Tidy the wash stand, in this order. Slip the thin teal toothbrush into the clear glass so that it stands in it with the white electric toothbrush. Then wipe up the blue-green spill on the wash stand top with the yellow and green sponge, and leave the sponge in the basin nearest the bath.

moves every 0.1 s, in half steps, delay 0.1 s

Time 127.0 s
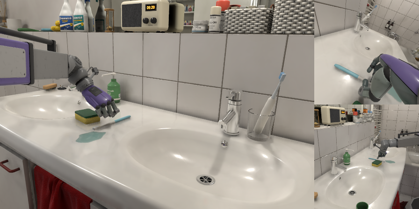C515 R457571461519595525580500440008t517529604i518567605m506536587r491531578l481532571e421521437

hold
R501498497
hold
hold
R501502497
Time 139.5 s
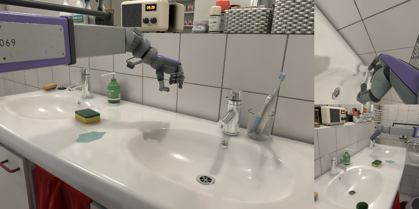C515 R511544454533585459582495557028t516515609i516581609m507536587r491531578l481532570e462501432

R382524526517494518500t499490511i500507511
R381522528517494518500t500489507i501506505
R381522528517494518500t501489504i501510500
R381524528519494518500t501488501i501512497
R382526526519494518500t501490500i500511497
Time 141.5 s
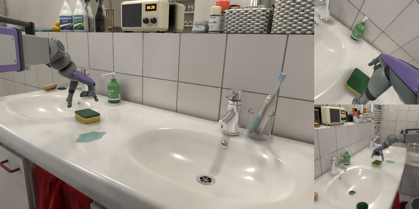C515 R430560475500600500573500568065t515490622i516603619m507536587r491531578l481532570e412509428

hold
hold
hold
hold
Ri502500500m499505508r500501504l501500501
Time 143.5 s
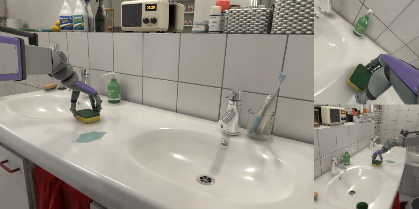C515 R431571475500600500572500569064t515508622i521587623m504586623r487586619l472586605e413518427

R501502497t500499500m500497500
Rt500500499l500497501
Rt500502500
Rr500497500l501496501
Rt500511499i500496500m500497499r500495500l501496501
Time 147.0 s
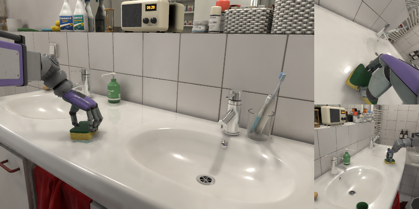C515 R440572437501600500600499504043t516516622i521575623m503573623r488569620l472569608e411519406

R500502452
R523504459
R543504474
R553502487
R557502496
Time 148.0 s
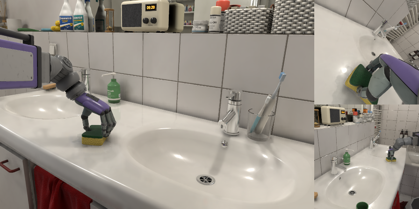C515 R457572429500600500600500504044t516514622i521574623m503573623r488569620l472569608e426518399

R508502498
hold
hold
R512490497
R525474493
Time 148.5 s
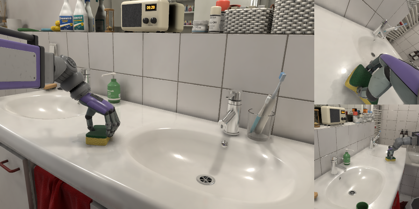C515 R458572429500600500600500504044t516514622i521574623m503573623r488569620l472569608e427518399

R548462489500502500500
R570458485
R595472481500502500500
R611488478500504500500
R618498474500506500500
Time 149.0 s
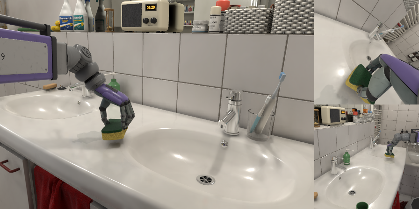C515 R476564426499600500600501503044t516514622i521574623m503573623r488569620l472569608e444511397

R621500475
R621500475501504497500
R619502476501506497500
R616510475
R614520476499504498500
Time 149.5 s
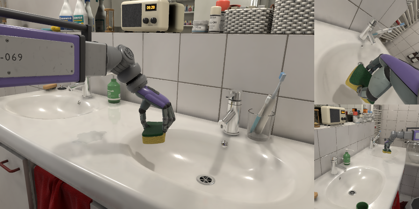C515 R507564420499600500600501498044t516515622i521574623m503573623r488569620l472569608e470512394

R606536478499504498500
R595550481501504497500
R584562481
R572572485
R558580487500502500500
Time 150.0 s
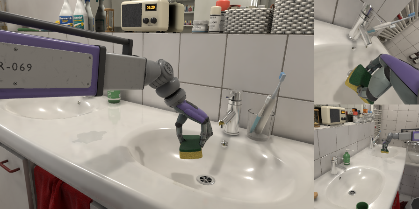C515 R533576414500600500600500496044t516515622i521574623m503573623r488569620l472569608e491524392

R548586489
R533580491
R522568494
R511548495
R504532498
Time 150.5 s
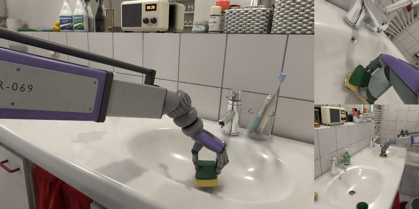C515 R543596413499600500600501495044t516515622i521574623m503573623r488569620l472569608e499540392

R499516498
hold
hold
hold
R499500498
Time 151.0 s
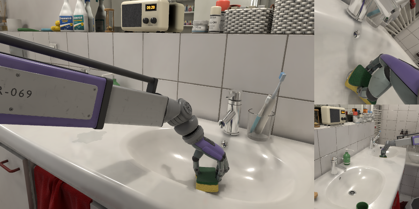C515 R543600412499600500600501495044t516515622i521574623m503573623r488569620l472569608e499542393

R497500499
hold
hold
hold
Rt499505500i500499500m500500501r500500499l500502500
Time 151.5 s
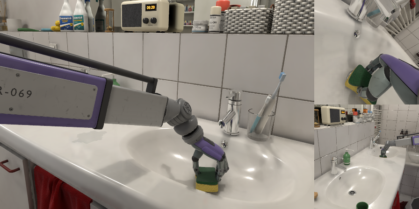C515 R543600413499600500600501495044t516515622i521574623m503573623r488569620l472569608e499542393

Rt499499500i500506500m500507501r500509500l500510499
Rt499493500i500513500m501514500r500515500l500517498
Rt499492499i500514499m501515499r500516500l500516497
Rt499492499i500511499m501513499r500516499l500514496
Ri500505499m500506499r500510499
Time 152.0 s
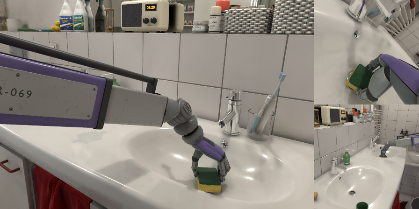C515 R543600413499600500600501495065t515507622i521588623m504587623r488585620l472585606e499542393

Rt500499500i500501500m500501500r500504499
hold
R499488498t500497500i500503499m500503500r500503500l500503499
R499468498t500495500i500504499m500505500r500504500l500504498
R497444495i500504499
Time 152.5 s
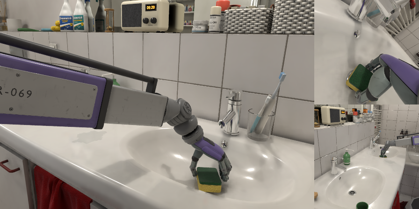C515 R543598413500600500600500495073t515503622i521592622m504592623r487593619l472592603e499539392

R493420490
R488396483
R482380475
R480380472
R480386472
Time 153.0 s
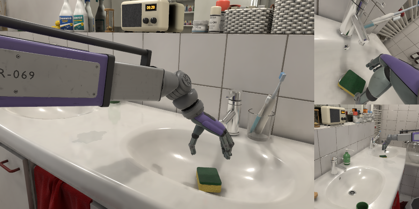C515 R540573409500600500600500495080t515500622i521595622m504595623r487595619l472595602e495517387

R483406477
R488434483
R493462490
R497484495
hold
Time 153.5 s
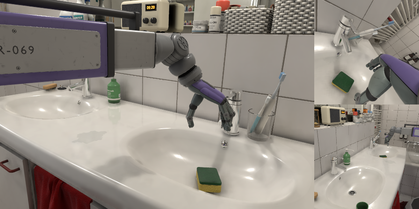C515 R537555405500600500600500495080t515500622i521595622m504595623r487595619l472595602e492504384

hold
hold
hold
hold
hold
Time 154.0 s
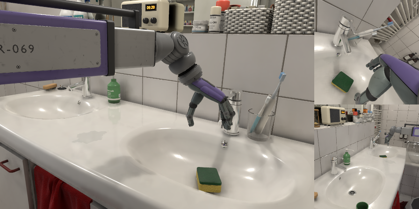C515 R537554405499600500600501495080t515500622i521595622m504595623r487595619l472595602e492504384

hold
hold
hold
hold
hold
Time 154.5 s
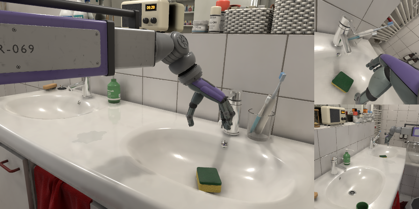C515 R537554405499600500600501495080t515500622i521595622m504595623r487595619l472595602e492504384

hold
hold
hold
hold
hold
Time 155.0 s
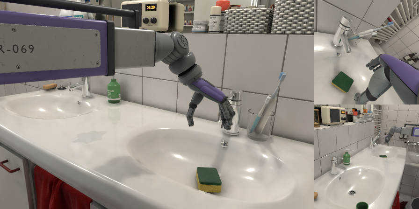C515 R537554405499600500600501495080t515500622i521595622m504595623r487595619l472595602e492504384

done
